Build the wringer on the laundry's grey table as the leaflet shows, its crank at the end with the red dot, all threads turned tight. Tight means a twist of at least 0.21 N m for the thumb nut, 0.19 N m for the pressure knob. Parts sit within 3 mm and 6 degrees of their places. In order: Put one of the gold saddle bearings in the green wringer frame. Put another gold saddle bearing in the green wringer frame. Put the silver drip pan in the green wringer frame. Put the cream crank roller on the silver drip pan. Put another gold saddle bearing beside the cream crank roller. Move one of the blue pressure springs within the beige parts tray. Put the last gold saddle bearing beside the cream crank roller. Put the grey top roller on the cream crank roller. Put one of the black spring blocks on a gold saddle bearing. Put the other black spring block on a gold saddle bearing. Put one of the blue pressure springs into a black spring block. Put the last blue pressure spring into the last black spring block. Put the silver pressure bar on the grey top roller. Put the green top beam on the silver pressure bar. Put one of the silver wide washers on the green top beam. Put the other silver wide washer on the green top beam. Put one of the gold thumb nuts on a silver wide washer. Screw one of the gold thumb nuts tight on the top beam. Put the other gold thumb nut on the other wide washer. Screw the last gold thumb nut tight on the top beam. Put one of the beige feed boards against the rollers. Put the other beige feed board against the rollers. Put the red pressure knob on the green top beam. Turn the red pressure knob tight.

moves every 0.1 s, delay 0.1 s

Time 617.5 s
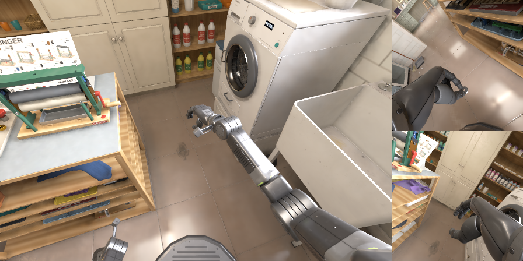C551 R497644380462587531464456582033t515523625i524570626m506571626r490540566l479539560e564620279 L406742267509600502598491518000t520458625i522441625m506456574r490460567l478461560e445633221 E500550

L487469509500507500500e479494473
L482456512500510499500e464490466
L483454514500511498500e455486470
L482451515500512498500e456484474
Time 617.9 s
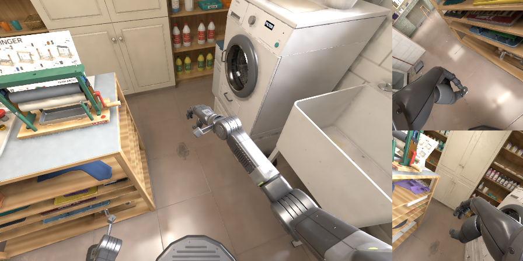C551 R496644380462587531464456582033t515523625i524570626m506571626r490540566l479539560e564620279 L402733269509600502599491510000t520458625i522441625m506456574r490460567l478461560e438631213 E500550

L482451515499513498500e463485479
R501500500 L481450515499512498500e468486483
L481450515500512499500e469485486
L481450515500512499500e469484489
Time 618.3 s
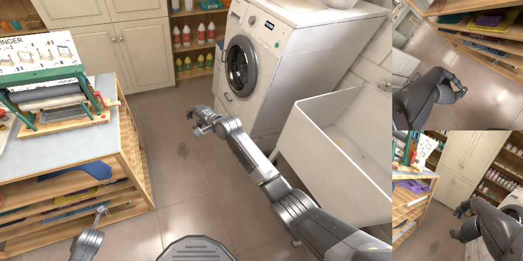C551 R497644380462587531464456582033t515523625i524570626m506571626r490540566l479539560e564620279 L394711276512599499599488493000t520458625i522441625m506456574r490460567l478461560e420624204 E500550

L482450516500512499500e468483493
L483450517500512499500e467482496
L485450518500513499500
L489450520500513500500
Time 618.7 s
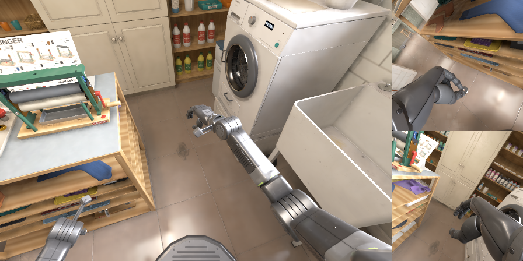C551 R497644380462587531464456582033t515523625i524570626m506571626r490540566l479539560e564620279 L387692282512599497596487476000t520458625i522441625m506456574r490460567l478461560e408617201 E500550

L492450521500514500500
L496450523500514500500e470483507
L497450524501514501500e470482511
L500451526501514501500e472483514
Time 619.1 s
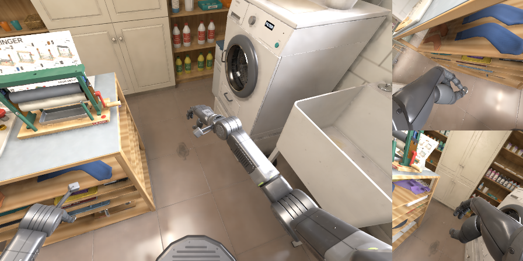C551 R497644380462587531464456582033t515523625i524570626m506571626r490540566l479539560e564620279 L384675289512599495591487461000t520458625i522441625m506456574r490460567l478461560e399612203 E500550

L502451526501515501500e474483516
L503451527501515501500e475484518
L503452526501515501500e476483520
L503451526501514501500e476482522
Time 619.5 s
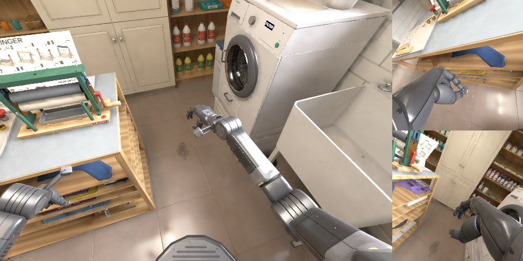C551 R497644380462587531464456582033t515523625i524570626m506571626r490540566l479539560e565620279 L384657299509599494582489443000t520458625i522441625m506456574r490460567l478461560e389606209 E500550

L503452526501515501500
L505451526501515501500
L507452526501515501500
L510452526501515501500
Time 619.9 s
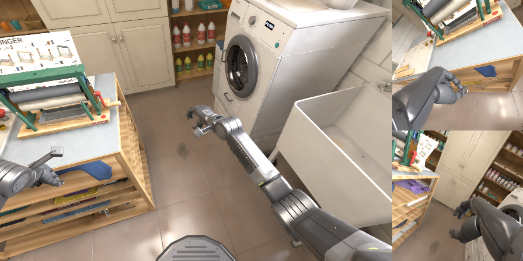C551 R497644380462587531464456582033t515523625i524570626m506571626r490540566l479539560e565620279 L385638309506600494569491428000t520458625i522441625m506456574r490460567l478461560e380598217 E500550

L512453526501515501500
L516454526501515501500
L519454526502515501500e484471532
L522456525502515500500
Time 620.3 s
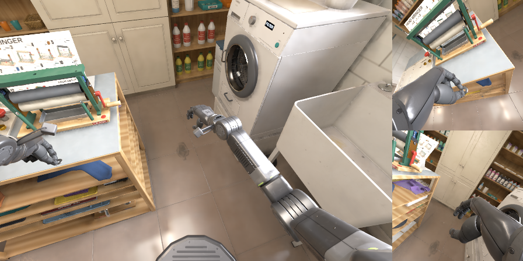C551 R497644380463587531464456582033t515523625i524570626m506571626r490540566l479539560e565620279 L389620319504600494553493415000t520458625i522441625m506456574r490460567l478461560e373590229 E500550

L524457525502514500500
L525457525502514500500
L526457525502514500500
L527458525502515500500
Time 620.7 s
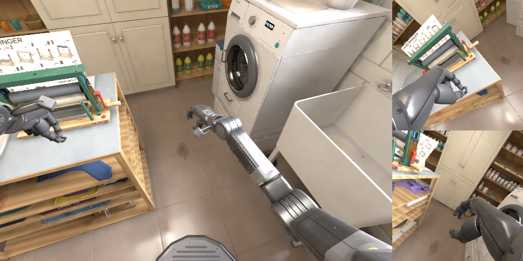C551 R497644380463587531464456582033t515523625i524570626m506571626r490540566l479539560e565620279 L398603329501600496535496407000t520458625i522441625m506456574r490460567l478461560e368578243 E500550

L527458525502515500500
L526457525502515500500
L525457524502514500500
L524460522502513500500
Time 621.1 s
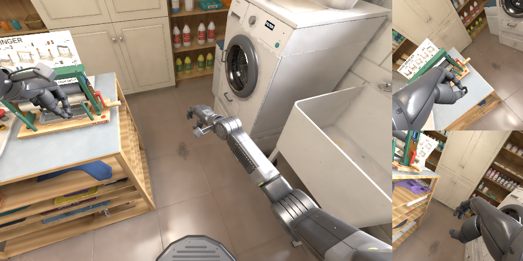C551 R497644380463587531464456582033t515523625i524570626m506571626r490540566l479539560e565620279 L409585340500600498514498401000t520458625i522441625m506456574r490460567l478461560e374578265 E500550

L521466518502511500500
L513479510502507500500
hold
hold
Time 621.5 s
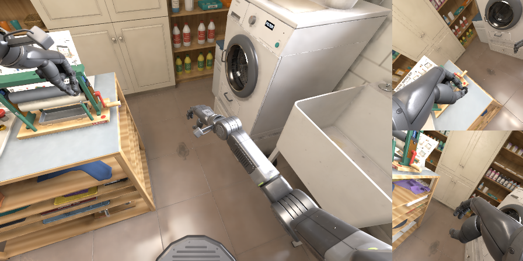C551 R497644379462587531464456582033t515523625i524570626m506571626r490540566l479539560e564620278 L415574346500600500501500400000t520458625i522441625m506456574r490460567l478461560e378576274 E500550

hold
hold
hold
L503499499
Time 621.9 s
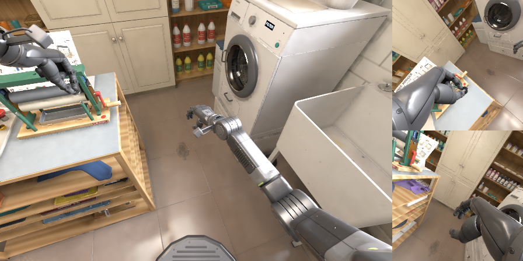C551 R497644379462587531464456582033t515523625i524570626m506571626r490540566l479539560e565620279 L415574346500600500501500400000t520458625i522441625m506456574r490460567l478461560e378576274 E500550

hold
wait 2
L501498499
R502498500
R506494502501500499500
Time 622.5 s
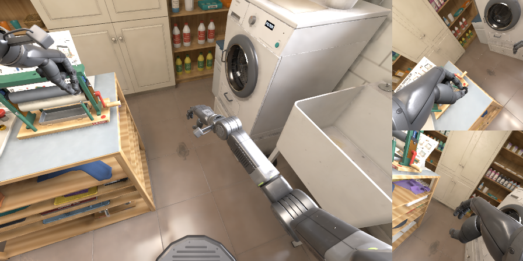C551 R497644379462587531464456582033t515523625i524570626m506571626r490540566l479539560e565620279 L415574346500600500501500400000t520458625i522441625m506456574r490460567l478461560e378576274 E500550

R512488504501499498500
R518482507502499498500e518491510
R524477509502498497500e525486513
R529471510503498496500e529482515
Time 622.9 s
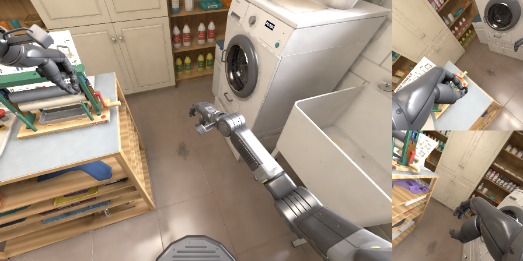C551 R501640381464588532462455581033t515523625i524570626m506571626r490540566l479539560e568619280 L415574346500600500501500400000t520458625i522441625m506456574r490460567l478461560e379576274 E500550

R534465509503498494500e534478515
R539460508502498493500e539473515
R544455506502498492500e543468515
R548452503502498492500e546462512
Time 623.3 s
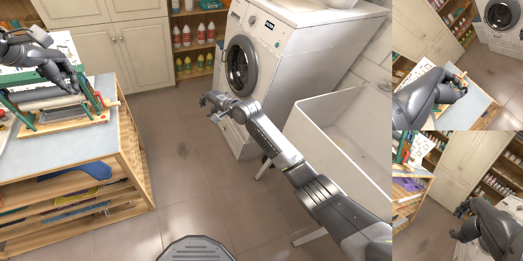C551 R513628385470589534457455578033t515523625i524570626m506571626r490540566l479539560e581610286 L415574346500600500501500400000t520458625i522441625m506456574r490460567l478461560e378576274 E500550

R551451499501498491500e549458508
R555449494500498491500e550453504
R558448488498499490500e551449498
R560449481497501490500e549447490
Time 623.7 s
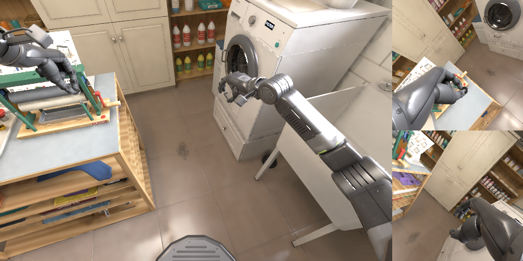C551 R533609386480591535450460576033t515523625i524570626m506571626r490540566l479539560e600594289 L415574346500600500501500400000t520458625i522441625m506456574r490460567l478461560e378576274 E500550

R561451475496502490500e547447482
R562454468495503490500e545449474
R561457462494503491500e541450469
R558461456493504493500e537453462
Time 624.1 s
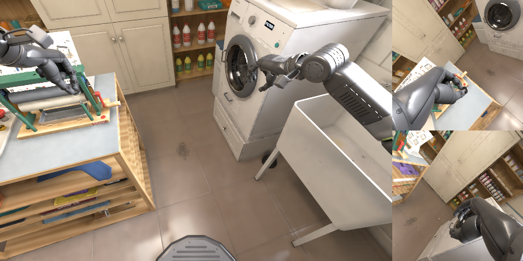C551 R557591377494595532447470579033t515523625i524570626m506571626r490540566l479539560e618574283 L415574346500600500501500400000t520458625i522441625m506456574r490460567l478461560e378576274 E500550

R556464451492506494500e534458454
R552470447491507495500e527466453
R547475445491507497500e522471451
R541479444491506499500e519477448
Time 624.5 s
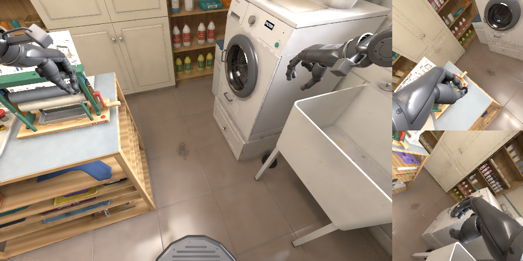C551 R579577358504597522451482585033t515523625i524570626m506571626r490540566l479539560e632558266 L415574346500600500501500400000t520458625i522441625m506456574r490460567l478461560e378576274 E500550

R535484444491506500500e514484450
R528488447491506501500e509490454
R522492451492505502500
R517494455493505503500
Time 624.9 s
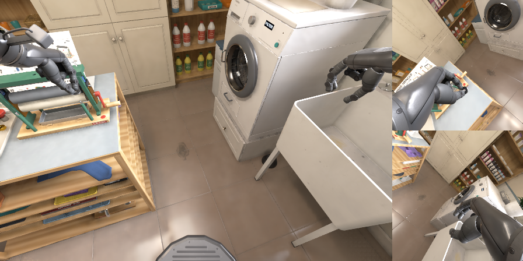C551 R594571337506599511458493591033t515523625i524570626m506571626r490540566l479539560e638551246 L415574346500600500501500400000t520458625i522441625m506456574r490460567l478461560e378576275 E500550

R513496461494504503500e502499465
R509498467495503503500e500503472 Le501502502
R505499475496502503500e499505479 Le499499499
R503499482497502503500
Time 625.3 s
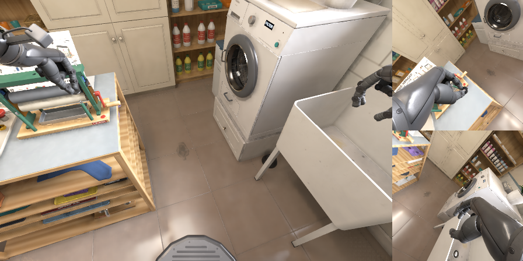C551 R599569321503600503464498593033t515523625i524570626m506571626r490540566l479539560e638549232 L415574346500600500501500400000t520458625i522441625m506456574r490460567l478461560e378576275 E500550

R502499489
hold
R500499499499500500500
hold
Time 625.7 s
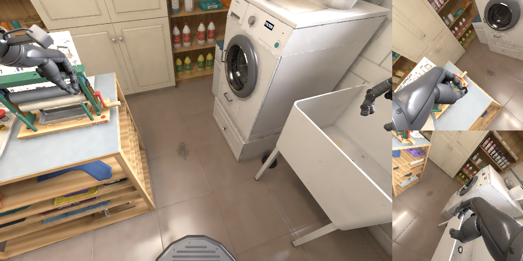C551 R600569315500600501465499594033t515523625i524570626m506571626r490540566l479539560e638551227 L415574346500600500501500400000t520458625i522441625m506456574r490460567l478461560e378576275 E500550

hold
hold
hold
R498500500
hold
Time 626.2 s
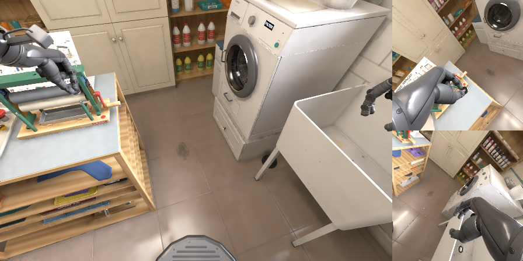C551 R600569315500600500465500594033t515523625i524570626m506571626r490540566l479539560e638551227 L415574346500600500501500400000t520458625i522441625m506456574r490460567l478461560e378576274 E500550

hold
hold
L493511490500504500500
L486522480500508500500
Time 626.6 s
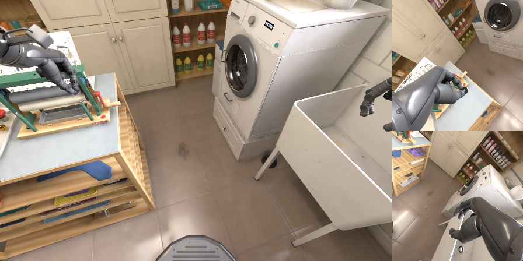C551 R600570315500600500465500594033t515523625i524570626m506571626r490540566l479539560e638551227 L415574346500600500500500400000t520458625i522441625m506456574r490460567l478461560e378576274 E500550

L481529473500510500500
L481528473500510500500e476491443
L482527474499510500500e478480444
L485525477499509500500e484482451
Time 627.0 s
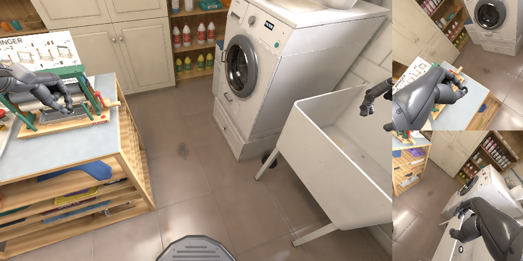C551 R600569315500600500465500594033t515523625i524570626m506571626r490540566l479539560e638551228 L408585336500600500487500401000t520458625i522441625m506456574r490460567l478461560e370576257 E500550

L487522480500508500500e495503463
L488522482500508500500e506529475
L484527477499510500500e514547475
L479534471499512500500
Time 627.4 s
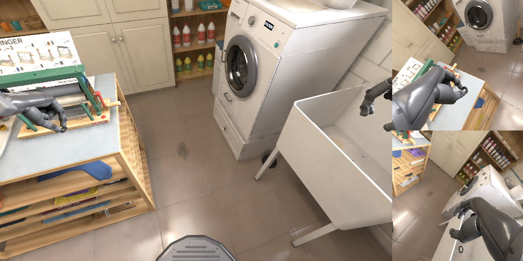C551 R600570315500600500465500594033t515523625i524570626m506571626r490540566l479539560e638551228 L403594328500600501476501403000t520458625i522441625m506456574r490460567l478461560e367576241 E500550

L476539465499513500500
L475541464499513500500
L475541464499514500500
L475540465499514501500
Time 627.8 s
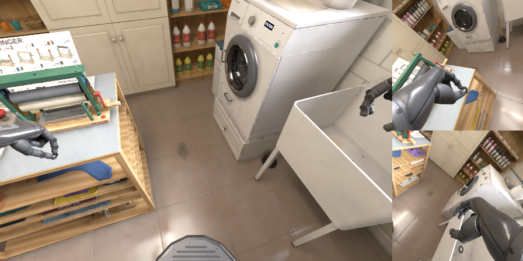C551 R600569315500600500465500594033t515523625i524570626m506571626r490540566l479539560e638551228 L393611313501600500457501410000t520458625i522441625m506456574r490460567l478461560e378597224 E500550

L476540465499514501500
L476540466499514501500
L478538468499514500500
L480532472500512500500
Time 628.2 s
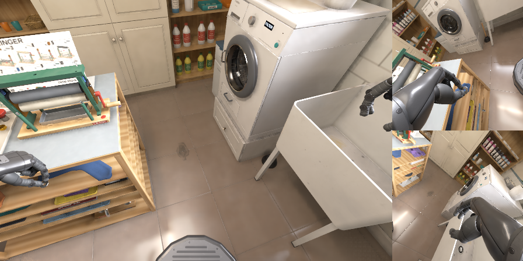C551 R600569315500600500465500594033t515523625i524570626m506571626r490540566l479539560e638551228 L384625301500600500443500418000t520458625i522441625m506456574r490460567l478461560e383602215 E500550

L487521481500508500500
L494510491
hold
hold
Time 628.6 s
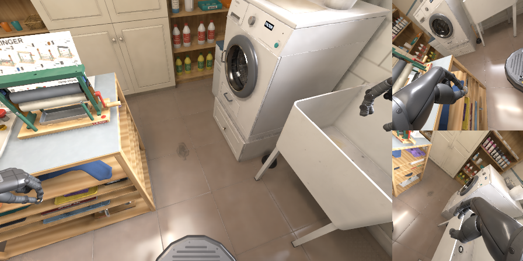C551 R600569315500600500465500594033t515523625i524570626m506571626r490540566l479539560e638551228 L380632294500600500435500424000t520458625i522441625m506456574r490460567l478461560e387604209 E500550

hold
hold
L499500502
L498500503
hold
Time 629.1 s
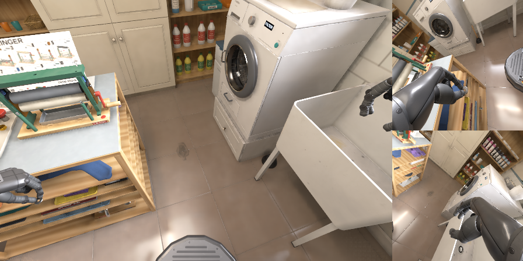C551 R600570315500600500465500594033t515523625i524570626m506571626r490540566l479539560e638551228 L380632294500600500435500424000t520458625i522441625m506456574r490460567l478461560e387604209 E500550

hold
hold
hold
L500500501 B500505498
B499515493
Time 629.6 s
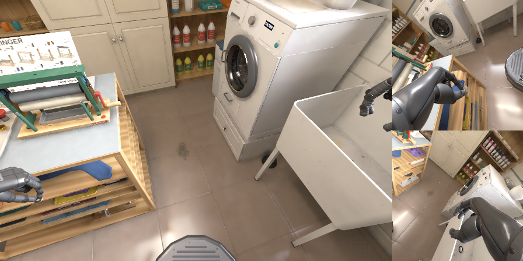C551 R600570315500600500465500594033t515523625i524570626m506571626r490540566l479539560e638551228 L380632295500600500435500424000t520458625i522441625m506456574r490460567l478461560e386604209 E500550

B499527487
B498538482
B498547477
B498556473
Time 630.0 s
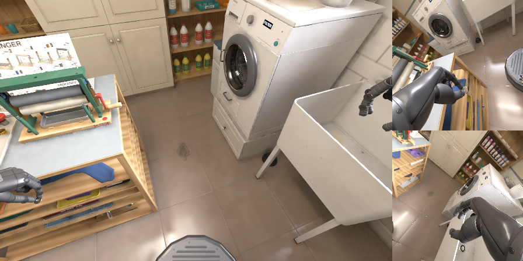C551 R599570315500600500465500594033t515523625i524570626m506571626r490540566l479539560e636551228 L378632295500600500435500424000t520458625i522441625m506456574r490460567l478461560e385604209 E500550

B498561471
B498564470
B498564469
B498564469
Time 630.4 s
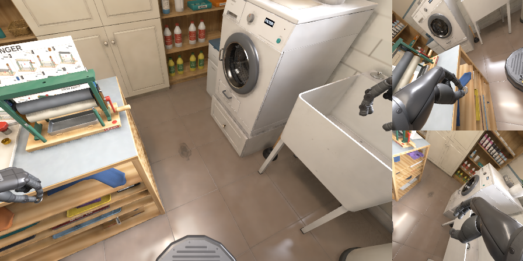C551 R600569315500600500465500594033t515523625i524570626m506571626r490540566l479539560e635551227 L380632295500600500435500424000t520458625i522441625m506456574r490460567l478461560e383604211 E500550

B497560471
B498554474
B498545478
B499535483
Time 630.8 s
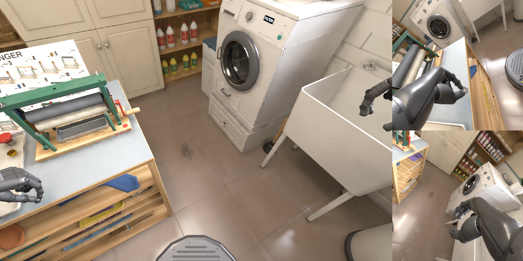C550 R600569315500600500465500594033t515523625i524570626m506571626r490540566l479539560e638551227 L380633295500600500435500424000t520458625i522441625m506456574r490460567l478461560e385604211 E500550

B499524488
B499513494
B498507497
B496512494
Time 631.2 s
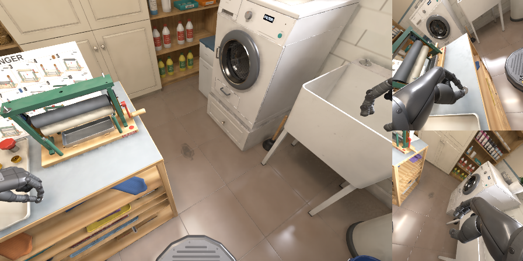C551 R601569315500600500466500594033t515523625i524570626m506571626r490540566l479539560e640551228 L381633295500600500435500424000t520458625i522441625m506456574r490460567l478461560e388604209 E500550

B493523488
B490535483
B487545478
B485554474
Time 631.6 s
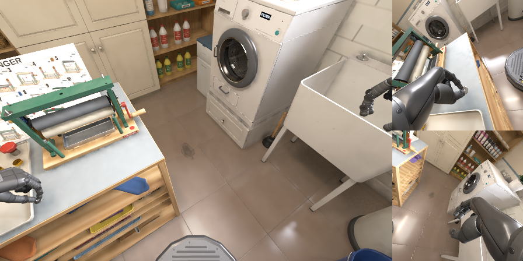C551 R599570315499600500465500594033t515523625i524570626m506571626r490540566l479539560e633551226 L378632294499600500435500424000t520458625i522441625m506456574r490460567l478461560e381604209 E500550

B483560470
B483564468
B483563468
B483562469
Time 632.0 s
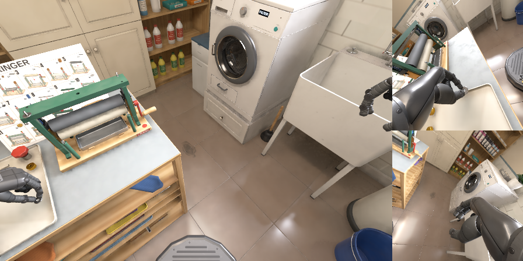C551 R600569315500600500465500594033t515523625i524570626m506571626r490540566l479539560e638551228 L379632295500600500435500424000t520458625i522441625m506456574r490460567l478461560e386604210 E500550

B483560470
B485555473
B487545477
B490536482
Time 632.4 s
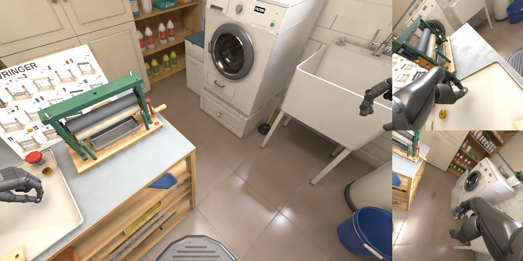C550 R600569316500600500466500594033t515523625i524570626m506571626r490540566l479539560e637551227 L380633295500600500435500424000t520458625i522441625m506456574r490460567l478461560e385604210 E500550

B493525487
B496513493
hold
hold
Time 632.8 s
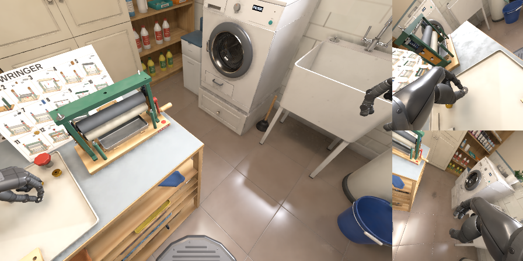C550 R601569316500600500465500594033t515523625i524570626m506571626r490540566l479539560e640551228 L381633295500600500435500424000t520458625i522441625m506456574r490460567l478461560e388604210 E500550

hold
hold
hold
hold
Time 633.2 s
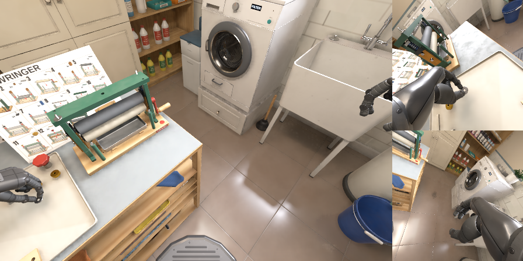C551 R600570315500600500466500594033t515523625i524570626m506571626r490540566l479539560e638551228 L379632295500600500435500424000t520458625i522441625m506456574r490460567l478461560e386604209 E500550

hold
hold
L501501501
L502509501
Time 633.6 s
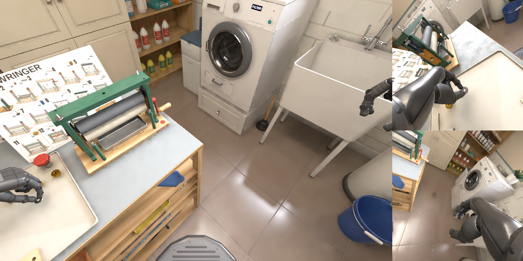C551 R600569315500600500465500594033t515523625i524570626m506571626r490540566l479539560e638551228 L380632295500600500435500424000t520458625i522441625m506456574r490460567l478461560e387604209 E500550

L503517501
L503515501
L501506501500501500500
hold
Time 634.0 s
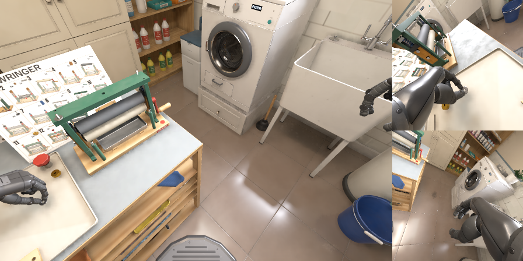C551 R600569315500600500465500594033t515523625i524570626m506571626r490540566l479539560e638551228 L381637295500600500435500424000t520458625i522441625m506456574r490460567l478461560e388605209 E500550

hold
L500500501
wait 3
L500500501
hold
hold
L499506501
L499512500
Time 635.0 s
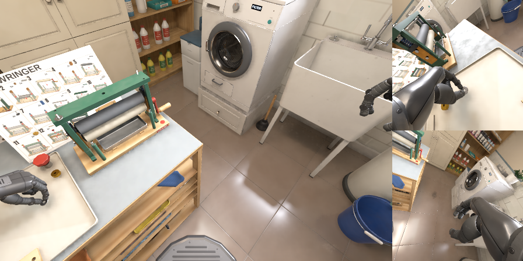C551 R600570315500600500465500594033t515523625i524570626m506571626r490540566l479539560e638551228 L380638295500600500435500424000t520458625i522441625m506456574r490460567l478461560e388605209 E500550

L499516500
L500514500500499500500
L500511501
L500507501
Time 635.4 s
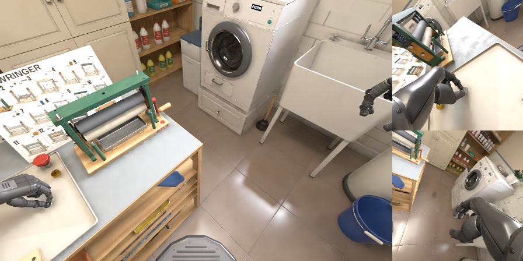C551 R600569315500600500465500594033t515523625i524570626m506571626r490540566l479539560e638551228 L380643294500600500435500424000t520458625i522441625m506456574r490460567l478461560e389606209 E500550

hold
L500501501
hold
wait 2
Lt504502500i499498500
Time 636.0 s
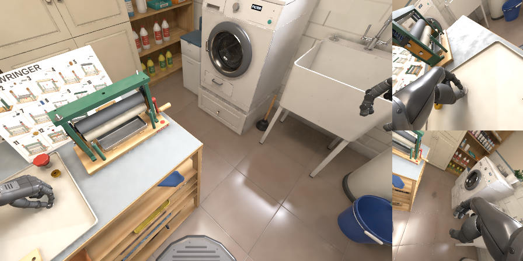C551 R600569315500600500465500594033t515523625i524570626m506571626r490540566l479539560e638551228 L380645295500600500435500424000t520458625i522441625m506456574r490460567l478461560e390607209 E500550

Lt505502500
Lt506502499
Lt501502499i500498500
Lt498502500i500498500
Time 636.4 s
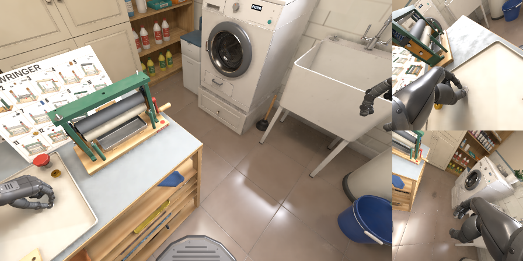C551 R600570315500600500465500594033t515523625i524570626m506571626r490540566l479539560e638551228 L380645295500600500435500424000t525460625i521440625m506456574r490460567l478461560e390607209 E500550

Lt496503500
Lt496504500i499498500
Li500498500
Lt499505500i500497500
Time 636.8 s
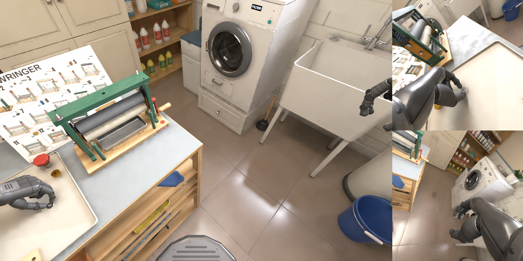C551 R600570315500600500465500594033t515523625i524570626m506571626r490540566l479539560e638551228 L380645295500600500435500424001t522463624i521438625m506456574r490460567l478461560e390607209 E500550

Lt499506500i500497500
Lt499506501i500497501
Lt499506501
Lt499505500i500499500
